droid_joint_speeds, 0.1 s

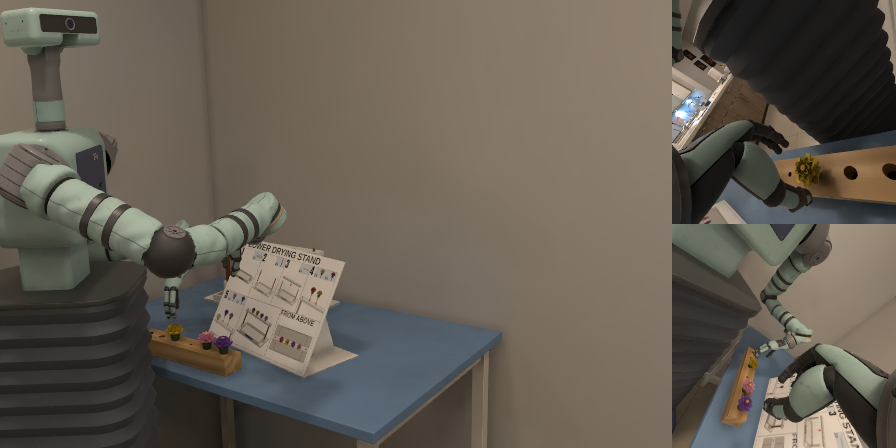R joints 58 30 -57 90 137 -86 -40, 350 25 306, -18 20 -96, -52 81 26, 15, tips 13 20 104, 13 59 105, 6 36 62. L joints -26 19 9 123 103 -124 -46, 166 272 127, 0 0 -100, 1 100 0, 58, tips 12 -4 104, 20 -74 105, 5 -75 105. Torso joints 432. Base. Camera 551 -1570 746, 3 98 -21, 100 -3 -2

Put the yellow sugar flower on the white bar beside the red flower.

[0.00, 0.00, 0.00, 0.00, 0.00, 0.00, 0.00, 0.81, 0.000, 0.000, 0.000, 0.000, 0.000, 0.000, 0.000, 0.000, 0.000, 0.01, -0.01, -0.06, 0.01, -0.03, -0.01, -0.02, 0.28, 0.000, 0.000, 0.000, 0.000, 0.000, 0.000, 0.000, 0.000, 0.000, 0.000, 0.000, 0.000, 0.00]
